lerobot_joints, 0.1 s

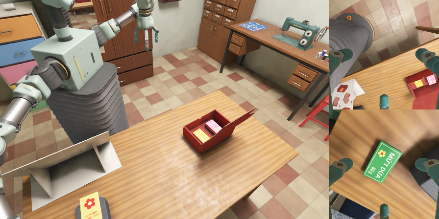R joints 100 80 -129 52 -92 81 71, 341 -736 92, 0 0 -100, 60 80 0, 112, tips 0 -64 147, 55 32 147, -55 32 147. L joints 117 49 -76 117 -114 143 70, 362 228 427, 0 0 -100, 64 77 0, 112, tips 0 65 147, 55 -32 146, -56 -32 147. Torso joints 383. Base. Camera 706 -700 876, -17 68 -71, 97 25 1
{"right_j1.pos": 99.9, "right_j2.pos": 79.6, "right_j3.pos": -129.5, "right_j4.pos": 52.0, "right_j5.pos": -92.1, "right_j6.pos": 80.7, "right_j7.pos": 71.3, "right_grip.pos": 79, "right_thumb_x.pos": 0.0, "right_thumb_y.pos": -64.2, "right_thumb_z.pos": 146.6, "right_index_x.pos": 55.2, "right_index_y.pos": 31.9, "right_index_z.pos": 146.5, "right_middle_x.pos": -55.3, "right_middle_y.pos": 32.1, "right_middle_z.pos": 146.7, "left_j1.pos": 116.6, "left_j2.pos": 48.5, "left_j3.pos": -75.9, "left_j4.pos": 116.9, "left_j5.pos": -113.9, "left_j6.pos": 143.3, "left_j7.pos": 70.3, "left_grip.pos": 79, "left_thumb_x.pos": 0.0, "left_thumb_y.pos": 64.5, "left_thumb_z.pos": 146.8, "left_index_x.pos": 55.2, "left_index_y.pos": -32.1, "left_index_z.pos": 146.4, "left_middle_x.pos": -55.6, "left_middle_y.pos": -32.0, "left_middle_z.pos": 146.6, "t1.pos": 383.1, "forward.pos": 0.0, "left.pos": 0.0, "turn_left.pos": 0.0}

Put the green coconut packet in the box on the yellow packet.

{"right_j1.pos": 97.7, "right_j2.pos": 79.6, "right_j3.pos": -127.6, "right_j4.pos": 52.1, "right_j5.pos": -91.7, "right_j6.pos": 79.5, "right_j7.pos": 71.9, "right_grip.pos": 79, "right_thumb_x.pos": 0.0, "right_thumb_y.pos": -64.5, "right_thumb_z.pos": 146.6, "right_index_x.pos": 55.0, "right_index_y.pos": 32.2, "right_index_z.pos": 146.4, "right_middle_x.pos": -55.1, "right_middle_y.pos": 32.4, "right_middle_z.pos": 146.5, "left_j1.pos": 116.6, "left_j2.pos": 48.5, "left_j3.pos": -75.9, "left_j4.pos": 116.9, "left_j5.pos": -113.9, "left_j6.pos": 143.3, "left_j7.pos": 70.3, "left_grip.pos": 79, "left_thumb_x.pos": 0.0, "left_thumb_y.pos": 64.3, "left_thumb_z.pos": 146.8, "left_index_x.pos": 54.7, "left_index_y.pos": -32.6, "left_index_z.pos": 146.5, "left_middle_x.pos": -55.0, "left_middle_y.pos": -32.8, "left_middle_z.pos": 146.5, "t1.pos": 383.1, "forward.pos": -0.1, "left.pos": 0.0, "turn_left.pos": 0.0}
